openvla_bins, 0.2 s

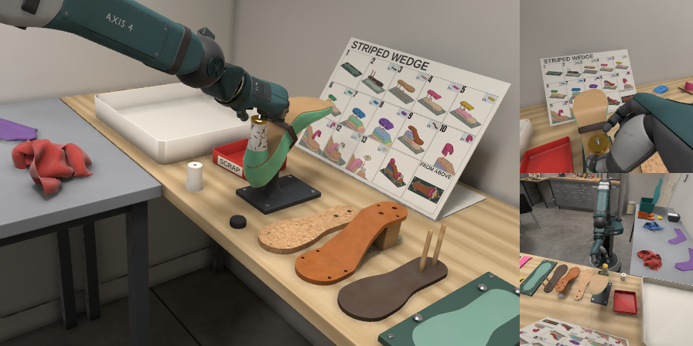R 2 -104 988, -11 32 94, 99 4 10, 26, tips 15 18 124, 15 74 125, 6 43 74. Camera 1326, 8 -90 -44

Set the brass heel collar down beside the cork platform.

127 130 132 128 128 128 53 128 130 128 128 126 128 128 128 128
